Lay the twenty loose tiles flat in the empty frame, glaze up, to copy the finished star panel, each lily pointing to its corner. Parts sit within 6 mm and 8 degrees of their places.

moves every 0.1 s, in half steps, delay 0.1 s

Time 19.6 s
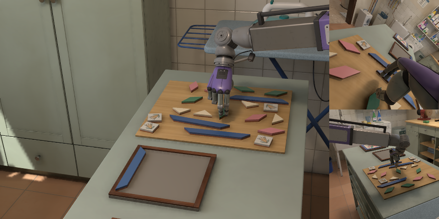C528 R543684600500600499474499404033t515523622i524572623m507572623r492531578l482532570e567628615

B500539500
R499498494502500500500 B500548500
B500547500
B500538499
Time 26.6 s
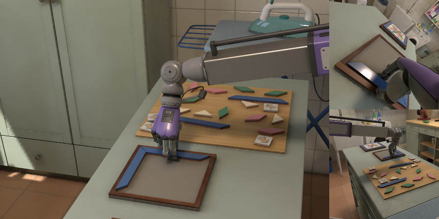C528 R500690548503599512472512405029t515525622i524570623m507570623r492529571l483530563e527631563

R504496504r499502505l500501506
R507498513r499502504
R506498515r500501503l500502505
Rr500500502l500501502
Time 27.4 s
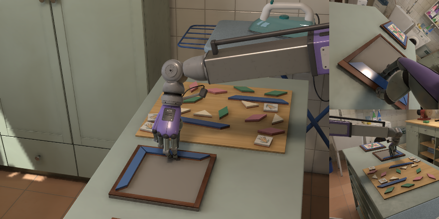C528 R500689550503599512472512405030t515525622i524571623m506571623r491531578l482532570e527630564

R505466507
R512464519498502500500l500500501
R521470543496504500500t500498500i500501500m500501500
R531478566494506501500
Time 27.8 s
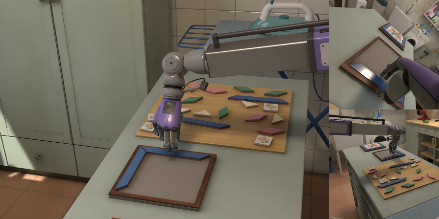C528 R502683553503599511470512405031t515525622i524571623m506571623r491531578l482532570e529625568

R542486589494506501500
R549492604494506503500
R552496611492508503500
R554498613492508503500
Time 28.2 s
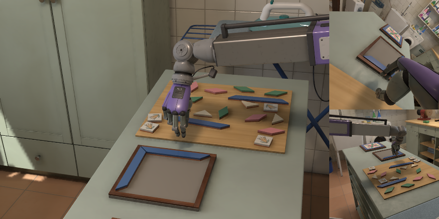C528 R510681572501600506466506406033t515523622i524572623m506572623r491531578l482532570e538625586

R550504606492506501500
R545516598494506501500
R536520576496506502500
R528518557498504502500
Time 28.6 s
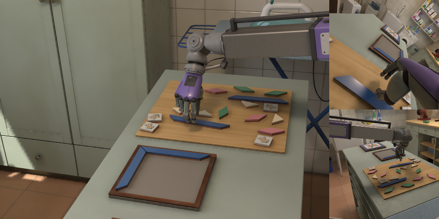C528 R518684591500600501462501408033t515523622i524572623m506572623r491531578l482532570e547628605

R517510532498502500500
R508504515
hold
R502498500
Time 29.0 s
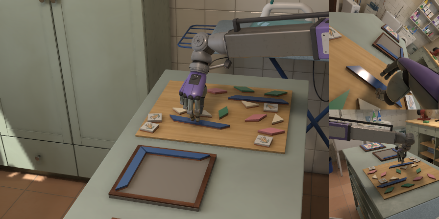C528 R520685595500600500461500408033t515523622i524572623m506572623r491531578l482532570e548630609

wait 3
R502506500
R502514500
R502524500
R502526500502500502500
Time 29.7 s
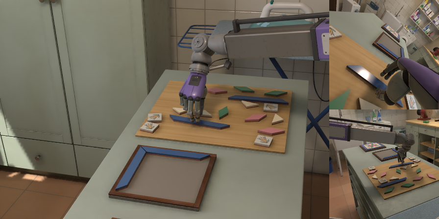C528 R520688595500600500461500408033t515523622i524572623m506572623r491531578l482532570e548632609

R502518498
R502506498
R502500500500500500500
Rt500502500i500497500m500498500
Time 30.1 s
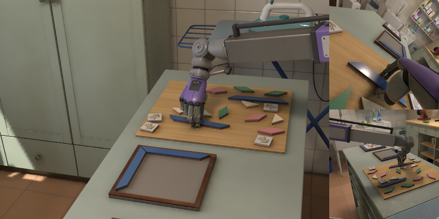C528 R520691595500600500461500408033t515523622i524572623m506572623r491531578l482532570e548634609

R502498500t500505500i500494500m500495500
Rt500509500m500492500
Rt500507500i500494500m500495500
Ri500494499m500495500
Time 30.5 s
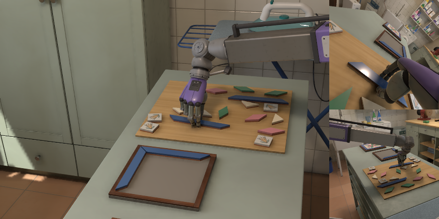C528 R520691595500600500461500408022t515529622i524566623m506566623r491531578l482532570e548634609

Rt500503499i499497499m500498499r500500499
Rt501509497i499495499m500495498r500499496l501500498
Rt501515495i499493499m500493497l502499496
Rr500499496
